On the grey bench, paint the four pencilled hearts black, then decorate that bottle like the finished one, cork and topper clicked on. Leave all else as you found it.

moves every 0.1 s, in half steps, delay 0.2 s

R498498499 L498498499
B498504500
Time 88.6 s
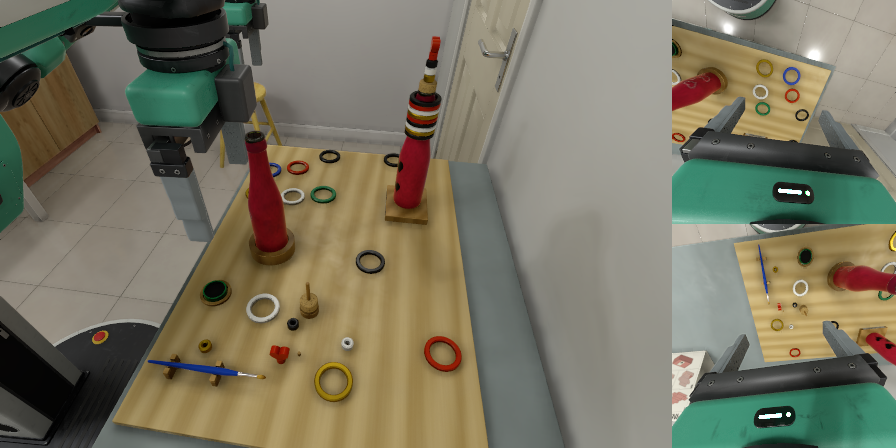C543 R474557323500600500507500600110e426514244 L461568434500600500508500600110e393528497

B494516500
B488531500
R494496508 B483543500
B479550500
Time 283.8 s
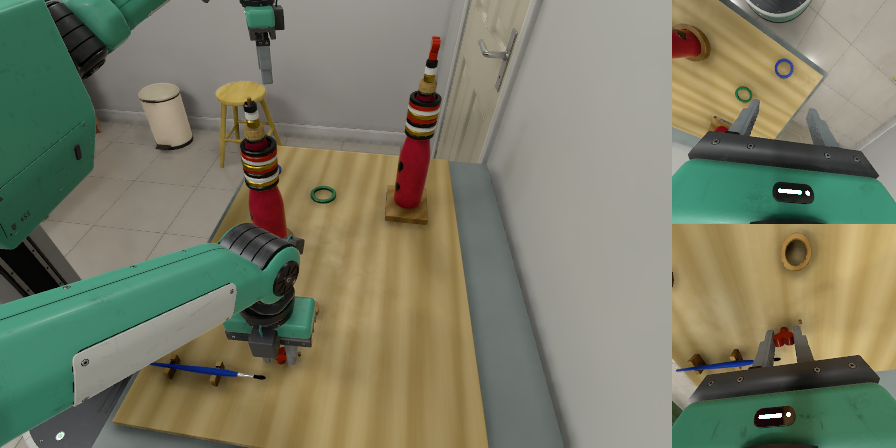C543 R481629316501600500600499490026e430534249 L467572442499600500477500597070e421526522

R498496501
R496480501500494500500
R497460503500486500500
R497436505498476501500e490468501
R497418511498468501500e489460503
R495406518500464500500e489462505
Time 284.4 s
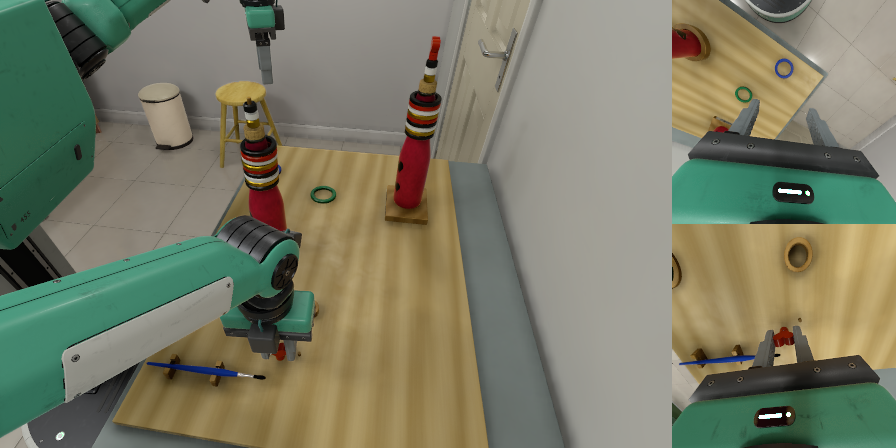C543 R481624316501600500600499497026e428530249 L467572442499600500477500597070e421526522

R494404523500462500500e492466507
R495406525500462500500e495466512
R494408529500462500500e498468515
R493410533500462500500e501468518
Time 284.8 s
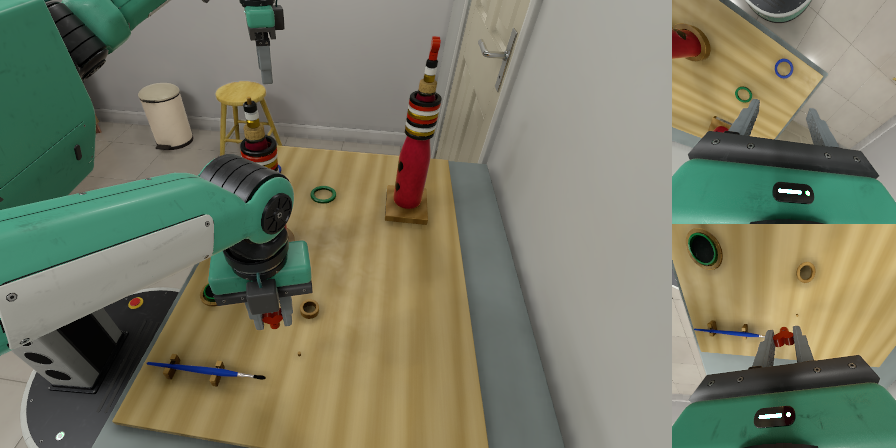C543 R481605320501600500597499524026e425522250 L467571442499600500477500597070e421526522

R492410536498462501500e505468524
R491414540498462501500e506468527
R492416544500462500500e509470531
R492416548500460500500e512470534
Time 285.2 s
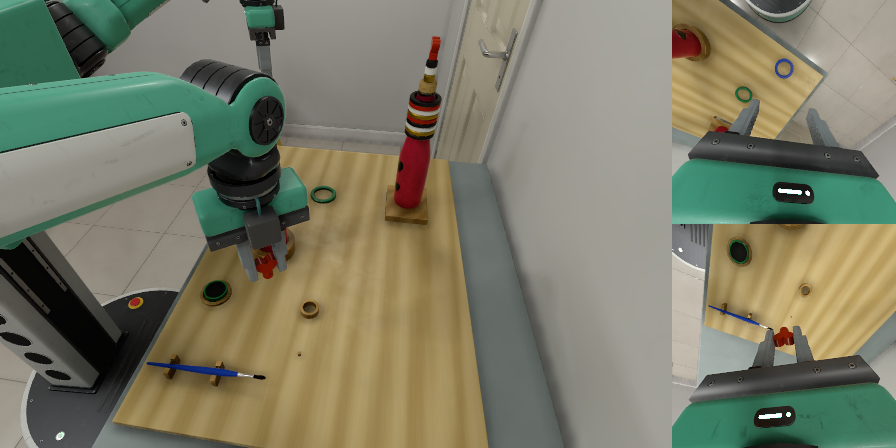C543 R480586328501600500587499550026e425515254 L467572442499600500477500597070e421526522

R488420552500460500500e513470538
R487426556500462500500e515472543
R487428562500462500500e518474547
R487434567500462500500e522476552
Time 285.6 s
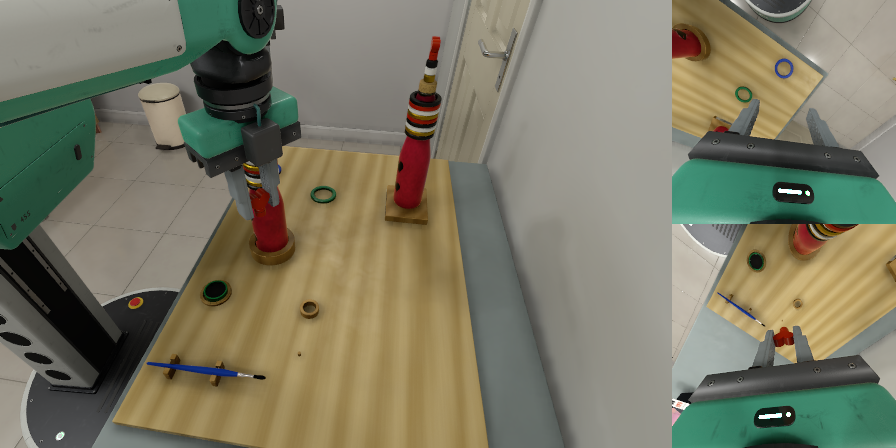C543 R478568338501600500568500573026e427508262 L467572442499600500477500597070e421526522

R484438572500462500500e523476556
R483446576500462500500e525478562
R482452580500462500500e524480566
R482460579500464500500e524486566
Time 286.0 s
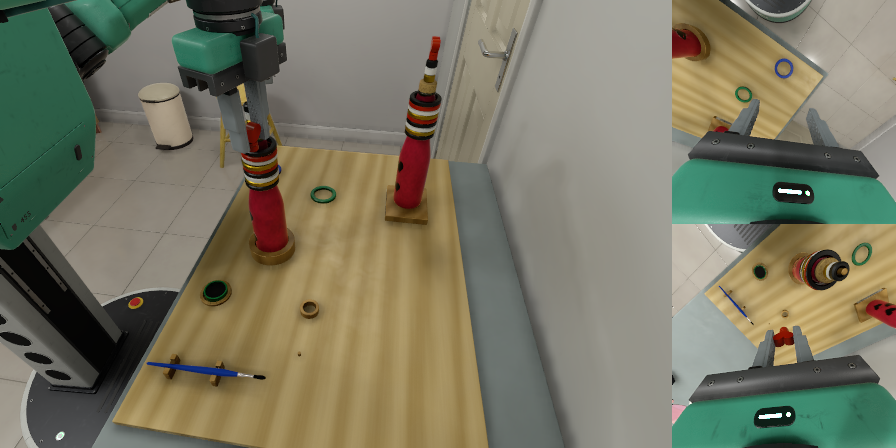C543 R476555353500600500545500589026e432502273 L467572442499600500477500597070e421526522

R482470574500466500500e523490562
R486482556502474499500
R490494536502484499500
R494506514500492500500
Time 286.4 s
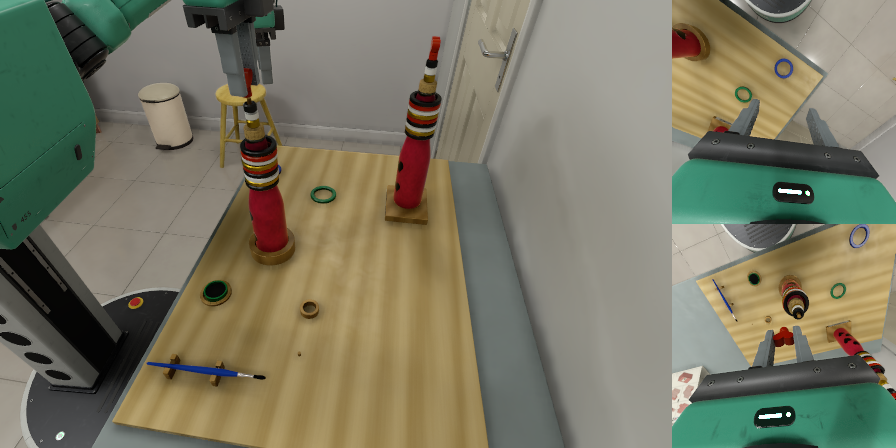C543 R473547370500600500520500598026e436500286 L467572442499600500477500597070e421526522

R497512503500498500500
R498510499
hold
hold
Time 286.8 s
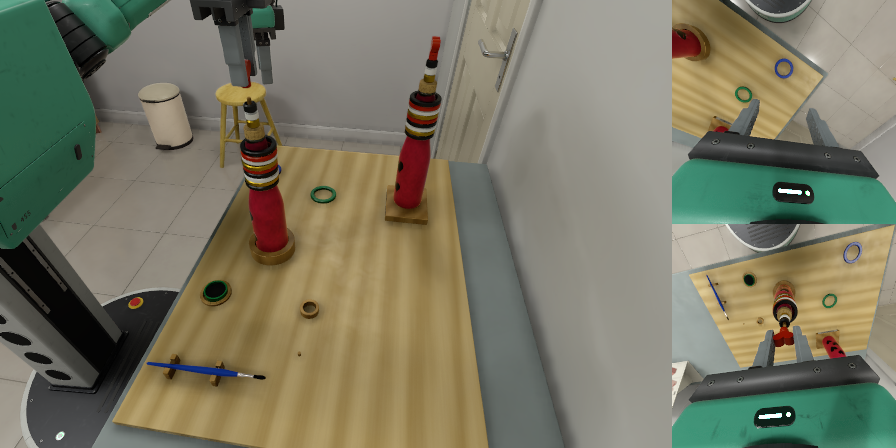C543 R472548373500600500515500599026e437500288 L467572442499600500477500597070e421526522

hold
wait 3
R498504499
R498512499
R498516499
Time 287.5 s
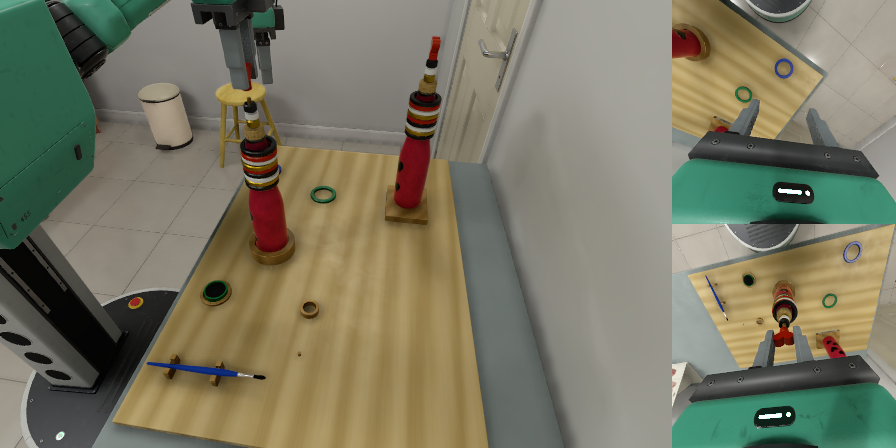C543 R472549373500600500516500599026e437501287 L467572442499600500477500597070e421526522

R497516497
R497514497
R498512499
R498506499
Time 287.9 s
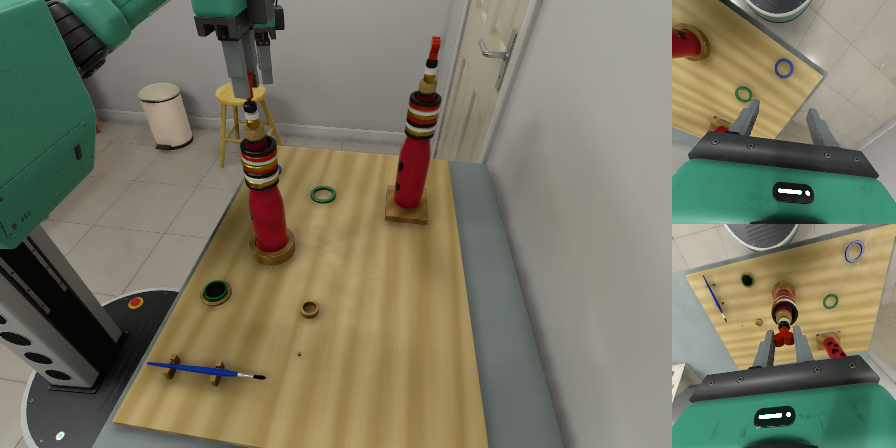C543 R472553373501600500516500599026e438502287 L467572442499600500477500597070e421526522

hold
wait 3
R498510499
R498520499
R497528497
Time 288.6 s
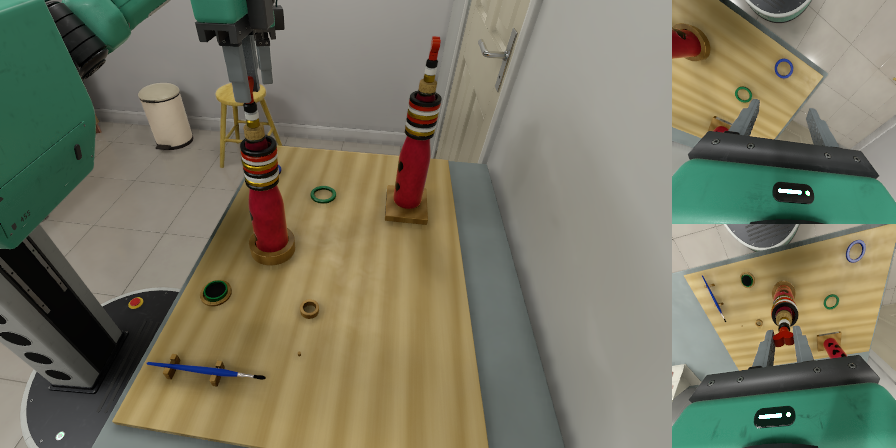C543 R472553373501600500516500599026e438502287 L467572442499600500477500597070e421526522

R497536497e506512500
R499536498
R499534498
R499518496
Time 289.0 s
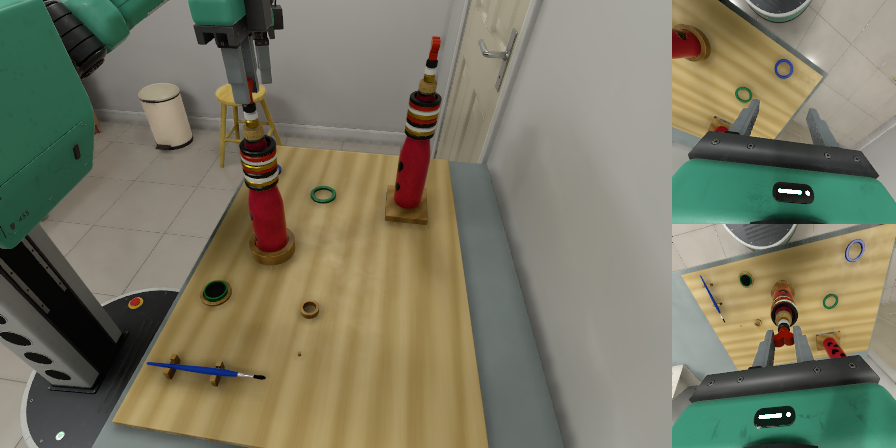C543 R472554374502600501516499599026e438502287 L466572442500600500477500597070e421526522

R497504497
R497496497
R495488497
R495486497
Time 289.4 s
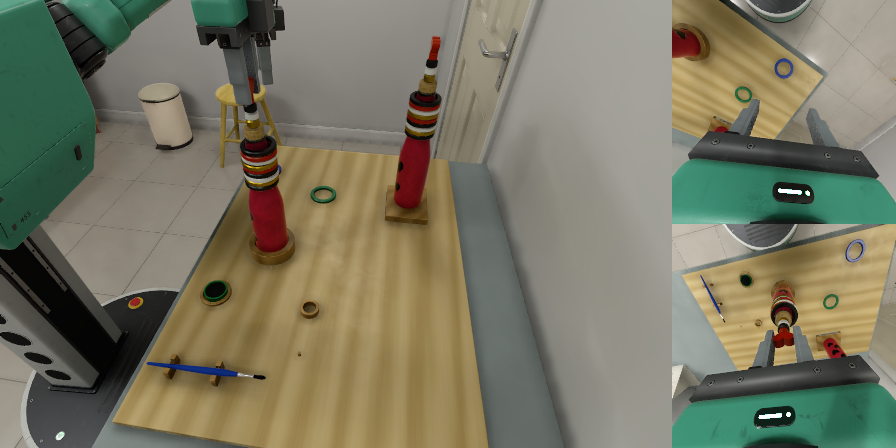C543 R472554373501600500516500599026e438503287 L467572442499600500477500597070e421527522

hold
hold
hold
hold
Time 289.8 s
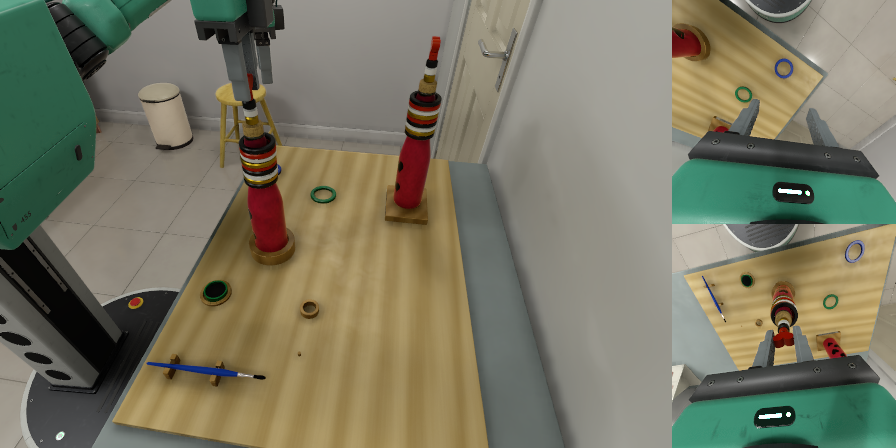C543 R472553373501600500516500599026e438502287 L467572442499600500477500597070e421526522

R497502497
R497506497
R497504497
R498500499500500500520
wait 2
